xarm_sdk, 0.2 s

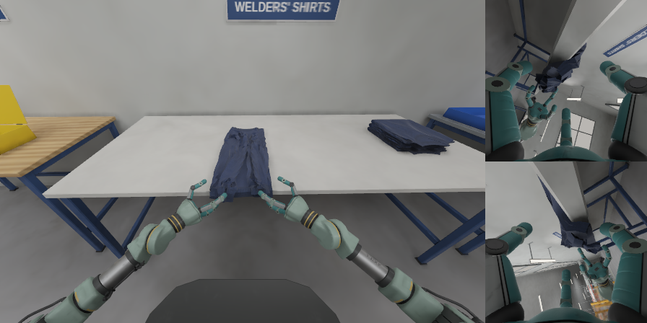R 558 -111 26, 73 68 0, -59 63 -50, 114, tips 0 -65 147, 56 32 147, -56 33 146. L 553 114 16, 76 -65 0, 57 66 50, 115, tips 0 65 146, 57 -32 147, -57 -33 146. Base. Head 0 36. Camera 112 0 497, 81 0 -59, 0 -100 0
right.set_servo_cartesian([557.8, -110.5, 26.1, -89.8, 59.7, -46.7])
right.set_gripper_position(682)
right.move_thumb(0.0, -65.2, 146.8)
right.move_index(56.3, 32.4, 146.6)
right.move_middle(-56.2, 32.7, 146.5)
left.set_servo_cartesian([553.1, 113.6, 16.4, 89.9, 60.1, 49.2])
left.set_gripper_position(686)
left.move_thumb(0.0, 65.3, 146.4)
left.move_index(56.7, -32.3, 146.7)
left.move_middle(-57.0, -32.6, 146.4)
base.move(0.0, 0.0, 0.0)
head.move(0.1, 35.6)

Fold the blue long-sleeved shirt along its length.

right.set_servo_cartesian([568.9, -106.7, 26.6, -89.8, 59.7, -46.7])
right.set_gripper_position(685)
right.move_thumb(0.0, -65.0, 146.7)
right.move_index(56.0, 32.3, 146.5)
right.move_middle(-56.0, 32.5, 146.4)
left.set_servo_cartesian([565.2, 109.7, 16.3, 90.1, 60.2, 49.4])
left.set_gripper_position(687)
left.move_thumb(0.0, 65.3, 146.2)
left.move_index(56.5, -32.6, 146.6)
left.move_middle(-56.5, -32.4, 146.1)
base.move(0.0, -0.2, 0.0)
